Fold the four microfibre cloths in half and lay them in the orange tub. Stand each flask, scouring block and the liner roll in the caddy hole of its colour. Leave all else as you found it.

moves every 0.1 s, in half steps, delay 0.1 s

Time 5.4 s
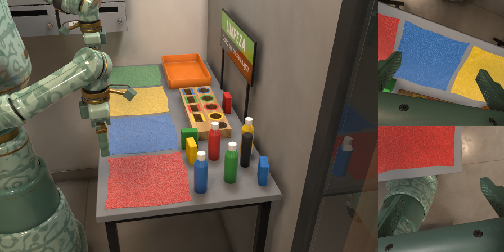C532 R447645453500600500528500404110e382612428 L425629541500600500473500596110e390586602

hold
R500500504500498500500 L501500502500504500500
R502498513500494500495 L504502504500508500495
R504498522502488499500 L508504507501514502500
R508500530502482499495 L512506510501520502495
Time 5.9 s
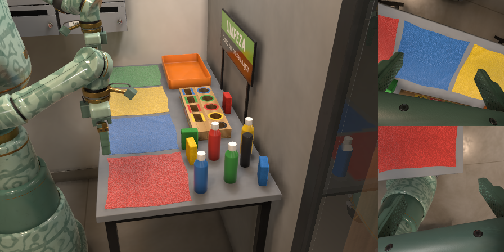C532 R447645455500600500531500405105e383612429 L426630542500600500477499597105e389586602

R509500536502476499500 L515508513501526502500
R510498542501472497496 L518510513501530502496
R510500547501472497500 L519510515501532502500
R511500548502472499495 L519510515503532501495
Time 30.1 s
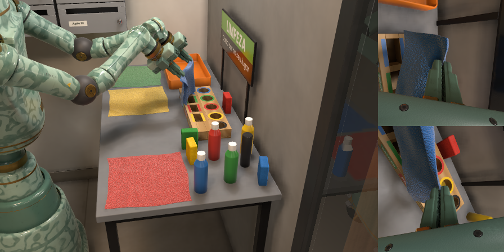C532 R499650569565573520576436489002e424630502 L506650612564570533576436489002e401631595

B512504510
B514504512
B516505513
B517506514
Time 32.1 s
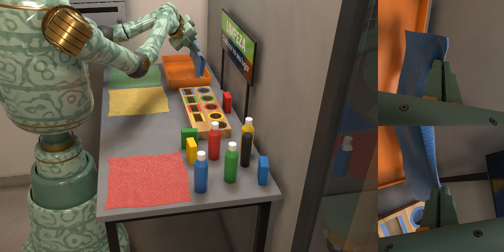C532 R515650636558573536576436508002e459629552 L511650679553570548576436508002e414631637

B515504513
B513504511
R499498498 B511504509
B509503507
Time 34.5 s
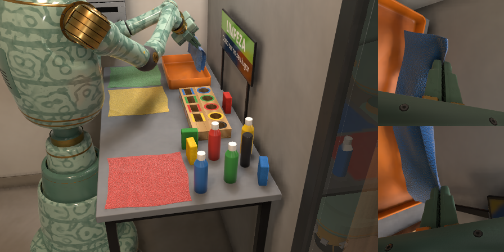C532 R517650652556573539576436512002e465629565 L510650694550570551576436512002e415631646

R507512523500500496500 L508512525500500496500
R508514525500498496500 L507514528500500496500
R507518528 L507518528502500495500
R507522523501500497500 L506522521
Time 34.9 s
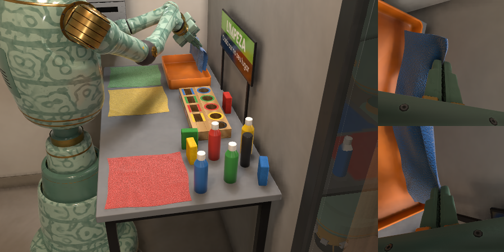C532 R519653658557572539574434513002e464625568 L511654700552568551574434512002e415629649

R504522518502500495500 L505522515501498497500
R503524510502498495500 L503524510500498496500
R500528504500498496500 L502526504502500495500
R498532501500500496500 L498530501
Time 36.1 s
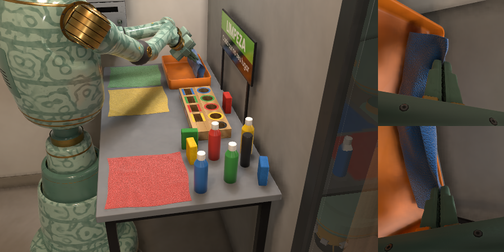C532 R514671660558571540573433512002e459625570 L507671702553567552573433512002e410634649

R470522495499500507500e506510490 L471522496499498507500
R475520495498500505500 L476520496498500505500
R479516495498500505500 L479518497498500505500
R485512496498500505500 L483512497500500504500
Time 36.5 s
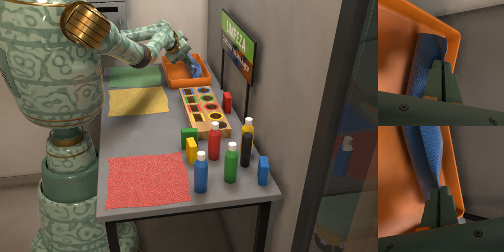C532 R508675659555574539576437513002e458628569 L501675701550570551576437513002e406637649

R489510496 L489508496
Re505502497 L495504498
R497500499
hold
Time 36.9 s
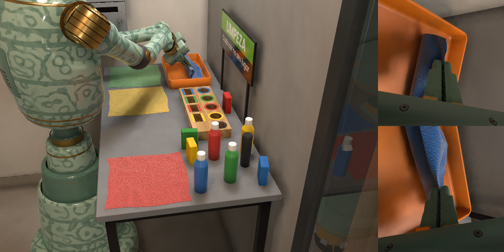C532 R506677659554575538577438513002e458629568 L499677701548571551577438513002e404639649

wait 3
R499498498 L500498500
hold
hold
R496502497501500502500 L496502500499500503500
R492506497499500503500 L491506500
R487510497499500503500 L487510497500500504500
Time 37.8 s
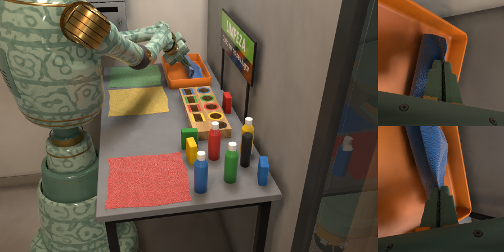C532 R506677659553575539578439513002e458629568 L499677701548572551578439513002e404639649

R485512496500500504500 L483514497500498504500
R480518496499498507500e502506495 L479518497499498507500
R478520495499498507500e506504495 L476520496499500507500
R477520494499500507500e502506495 L476520496499500507500
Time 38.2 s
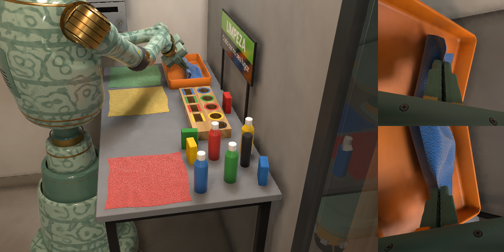C532 R502681658550578538580442514002e457630567 L495681700545574551580442514002e402641648

R475520495499500507500e498506496 L476522496499500507500
R475522495499500507500e496506497 L476522496499500507500
R477522494498500505500e500506496 L476520496498500505500
R477520494498500505500e502504495 L476520496498498505500
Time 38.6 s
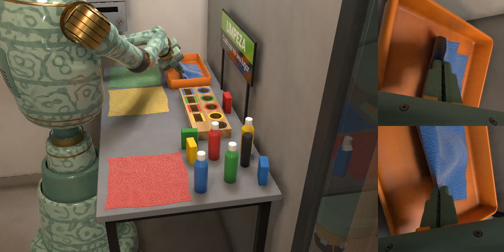C532 R497685657546580538583446514002e457631566 L490685699541576550583446514002e399643648

R478518495e498506496 L476520496500498504500
R479518495500500504500e496506497 L479516497500500504500
R480516496e498504496 L480516496
R485510496499498503500e501500497 L485510496499500503500
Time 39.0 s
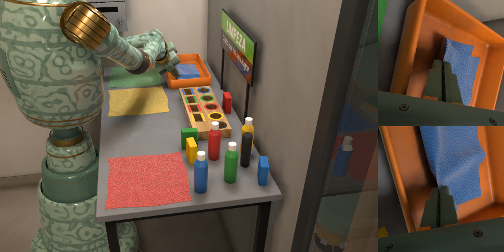C532 R492690656543582537585449514002e457633566 L485690698538578549585449515002e396645647

R491506496e504500498 L490508498
R495502498499500503500e503500501 L496504500501500502500
hold
hold
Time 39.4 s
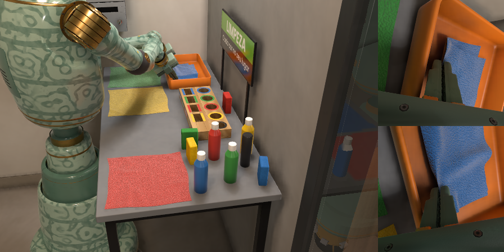C532 R490692656542583537585450515002e457633565 L482692698537579549586450515002e394646647

hold
hold
R500498500500500500510 L498498501500500500510
R500496500502500499522 L498498501500498500522
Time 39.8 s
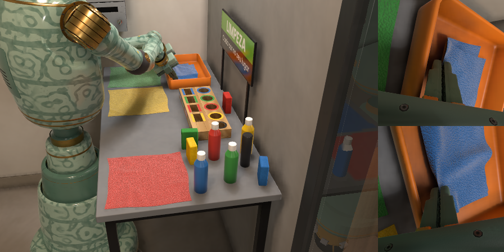C532 R490692656542583537586450515007e457633565 L482692698537579549586450515002e394646647

R497498499 L499496498
R496502500499500498500 L496504497500500500500
L497500499
hold
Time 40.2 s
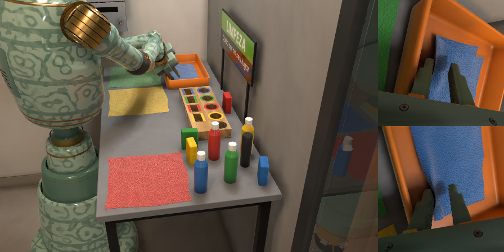C532 R490691656542583537585450515024e457633565 L482691698537579549586450515023e394646647

R497500499
hold
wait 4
R496494497 L496494497
R491486496500502500504 L493486495499500498504
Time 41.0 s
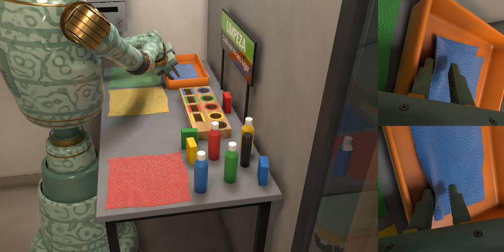C532 R489691656542583537585450515024e457633565 L482691698537579549586451515024e394646647

R487476493e495514489 L491476491
R488468490500500500506 L489470487502500499503
R494464487498500501500 L493464486501500502500
R498460487499500503500 L497460486499502503503
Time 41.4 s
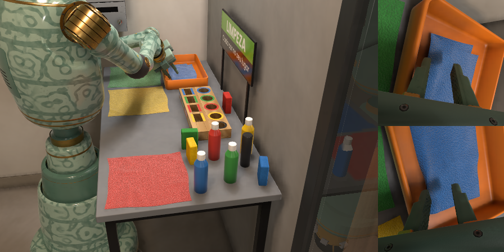C532 R487685654542583537586450514032e457636563 L480686696537578550585450515030e391648647

R501458488498500505500 L502458486497502504500
R502458486499502507504 L502458486496502506500
R502458486499502507500 L505458487495502507500
R505458484497500508500 L505458487496500509504
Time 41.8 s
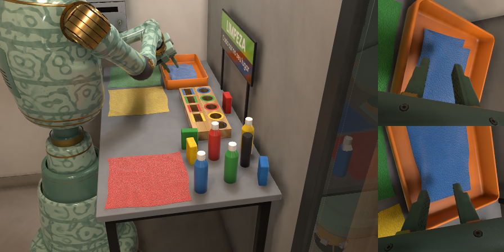C532 R487676651539585536588454515036e461636560 L480677693535581547587453515033e393647646

R507460483497500508500 L506458486497500508500
R509460482499500507504 L509458487496502506500
R512462483499500507500 L508462489496502506500
R511468486499500507500e506498499 L508466489496500506500
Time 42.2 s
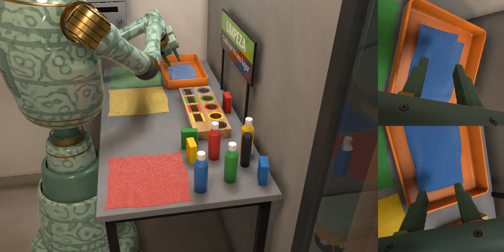C532 R489667648534587535590459515040e466635559 L482667690531584544590459515037e399645645

R507478487 L507474492498500505500
R504484491499502503500 L506482495499500503503
R503490496 L503490496498500501500
hold
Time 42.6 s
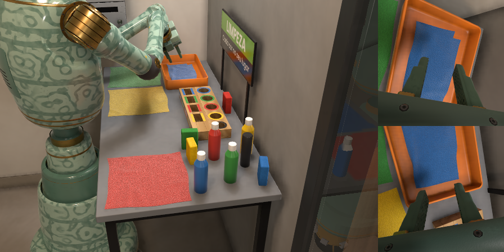C532 R491662645531589535591462515040e467635558 L483663689529586543591462516041e404642644

L500500500
hold
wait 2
R492500488498500501500 L490500489499500503500
R484502477497500504500e497514486 L482502478497502504500
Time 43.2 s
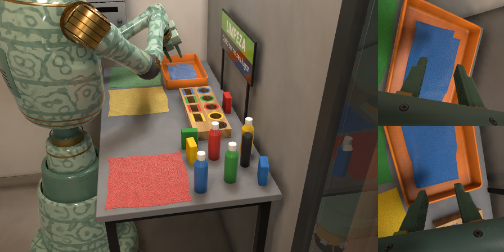C532 R491662646531589535591462515040e467634558 L484663689528586543591462516040e405642644

R475504463495500507500e493522481 L473502464494502505500
R465504453493502508500e488528477 L465504453491502509497
R458510443494502510500e496528469 L458510443489502510500
R455514436492502511497e499528462 L455514436489502510500
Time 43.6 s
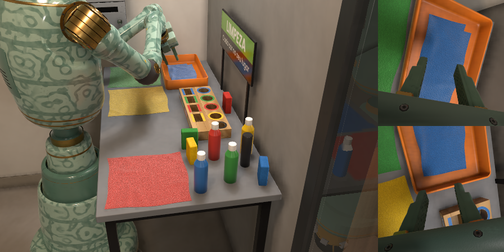C532 R485663638527591531593467516040e466639554 L478663681525589538593467516038e403646638

R455516433490502512500 L454516434488502512500
R454518434490502512500 L454516434488502512500
R456520435490502512500 L455518433488502512500
R458520438490502512500 L458518438488502512500
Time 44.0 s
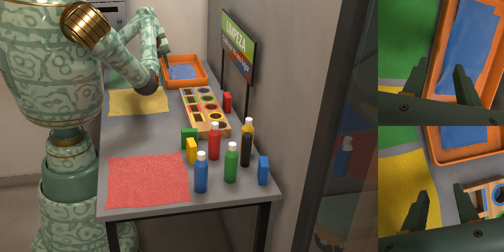C532 R477666626521594526595474516037e466645545 L469666669520593531595474517037e401652625

R474512461493500508500e513504476 L474512461493502508500e488508481
L491504487e479504535
Le478500558
Le477496567
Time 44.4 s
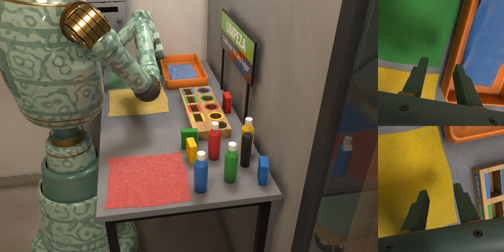C532 R470669615515597521597481517037e468647540 L462669658514596525597481516037e398654621

Le476490572
Le477482579
Le476474586
L499498503e477464589
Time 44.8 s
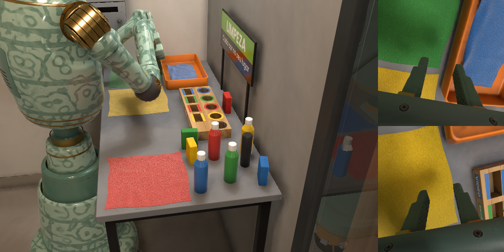C532 R470669615515597521597481517037e468647540 L462669658514596526597481516037e392652637

Le482454589
Le485446586
Le489440581
L500498500e494434572
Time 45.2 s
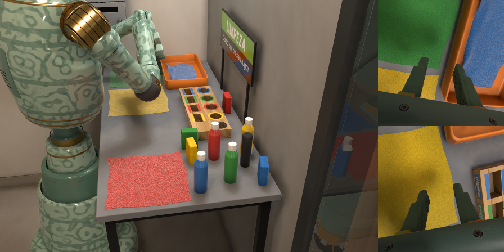C532 R470669615515597521597482517037e468647540 L462669659514596526597482516037e388643655

L500498500500500500497
L499500498500500500497
hold
hold
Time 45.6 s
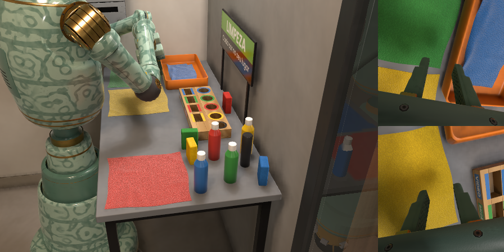C532 R470669615515597521597481517037e468647540 L462670658514596525597482516034e388640659

hold
hold
B497497500
B491491500
B483483501
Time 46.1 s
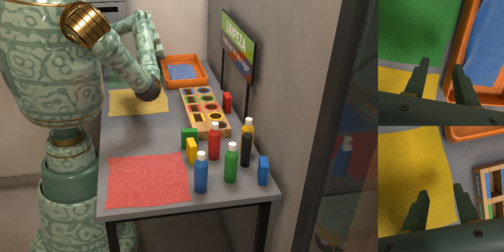C532 R470669615515597521597482517037e468647539 L462670657514596525597482516034e388640658

B475475501
B470470501
B468468501
L500500500 B469469501
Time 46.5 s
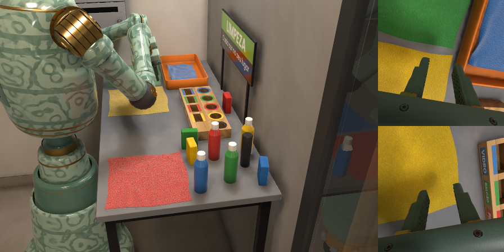C532 R466669598515597521597482518037e466647526 L459669641514596525597482516034e385640645

B473472501
B478478501
B486486501
hold
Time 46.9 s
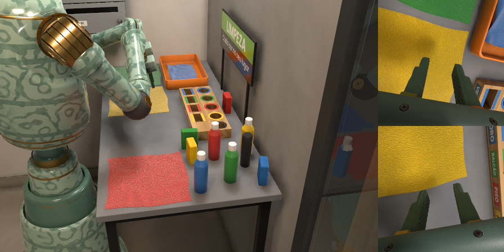C532 R463669583515597521597481518037e463647509 L455669626514596526597482517034e381640628

hold
hold
hold
hold
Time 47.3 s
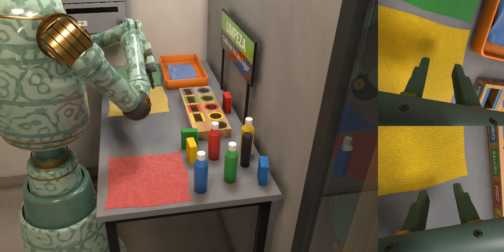C532 R463669583515597521597482518037e462647507 L455670626514596525597482517034e381640626

hold
hold
R496506502498500501497 L496506502498500501500
R490512503497500504500 L492512502497500504500
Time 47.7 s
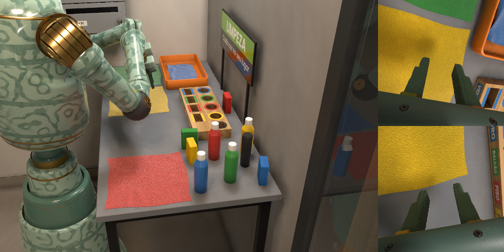C532 R463669583514597521597482518035e462647507 L455670626514596525597482517034e381640626

R485520505496500504500 L485520505494500505500
R482528509495502507500 L482528509492500506500
R480534510493502508500 L480534510490502507500
R476538510491502509500 L477538512488502508500
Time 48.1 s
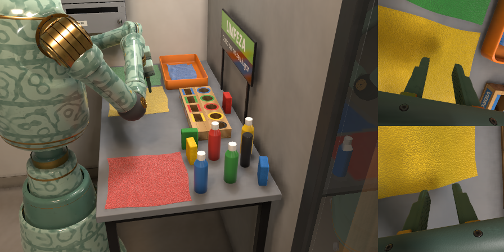C532 R460675584510598517598487518034e458648509 L452675627509597520598487517034e379640626

R474540511491502509500 L474540511488502508500
R474538511492502511500e474502515 L476538510489500510500
R478534509494500510500e479500512 L479534511489500510500
R482530509495500507500e479500512 L482530509490500507500
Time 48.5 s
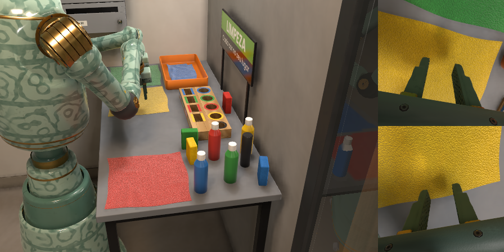C532 R455684587503599510598496517034e452649512 L447684630503599511598496517034e375641626

R486522507496502504500 L486522507494500505500
R488516504497502504500 L489514505497502504500
hold
L499502498500500500500
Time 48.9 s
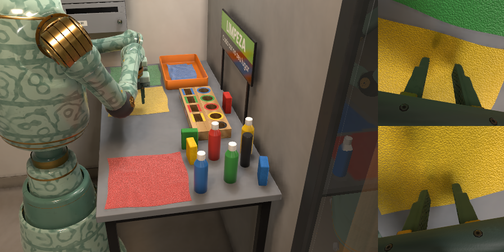C532 R452689588499600507599500516034e448649515 L444689631499600507599500516034e373642626

R500498500
hold
L500498500
hold
R500506500 L500504500
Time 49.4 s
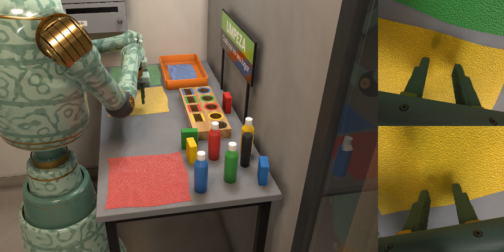C532 R452689588499600507599500516034e448649515 L444689631499600507599500517034e373642626

R500518500 L500516500
R499526498500498500500 L499524498
R499528498 L499526498
R500520500 L499520498
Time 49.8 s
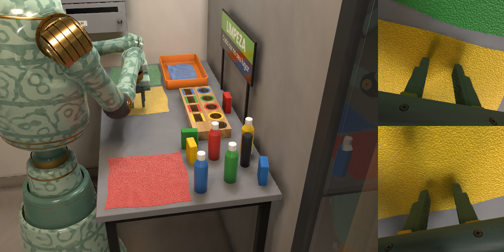C532 R452693588499600507599500517034e446650514 L444693631499600507599500517034e373643625

R500508500500500500500
hold
hold
L500500500
R500502500 L500502500
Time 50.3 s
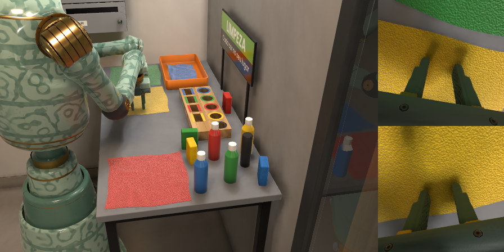C532 R452695588499600507599500517034e444650514 L444695631499600507599500517034e373644624

R500504500 L500504500
R500506500 L500504500
R500506500 L500504500
R497504499 L500506500
